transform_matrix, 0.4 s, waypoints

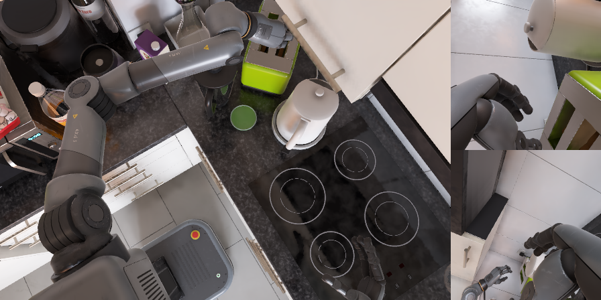R 496 -120 378, -9 98 16, 98 12 -17, 96, tips 17 -13 122, 29 106 124, 6 107 125, -18 107 121. L 697 457 292, 52 41 -75, -62 79 1, 37, tips 16 -20 124, 26 -74 125, 6 -74 125, -13 -40 67. Camera 317 77 1100, 11 20 -97, 86 -52 -1
right matrix: 0.183 0.979 -0.088 0.496 -0.145 0.115 0.983 -0.120 0.972 -0.167 0.163 0.378; gripper: 0.096; thumb: 0.017 -0.013 0.122; index: 0.029 0.106 0.124; middle: 0.006 0.107 0.125; ring: -0.018 0.107 0.121
left matrix: -0.595 -0.616 0.517 0.697 -0.456 0.788 0.414 0.457 -0.662 0.010 -0.749 0.292; gripper: 0.037; thumb: 0.016 -0.020 0.124; index: 0.026 -0.074 0.125; middle: 0.006 -0.074 0.125; ring: -0.013 -0.040 0.067

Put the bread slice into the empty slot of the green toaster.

right matrix: 0.183 0.979 -0.087 0.496 -0.145 0.114 0.983 -0.120 0.972 -0.167 0.163 0.378
left matrix: -0.597 -0.615 0.516 0.672 -0.457 0.789 0.411 0.419 -0.660 0.009 -0.752 0.322; gripper: 0.052; thumb: 0.016 -0.012 0.124; index: 0.027 -0.081 0.125; middle: 0.006 -0.081 0.125
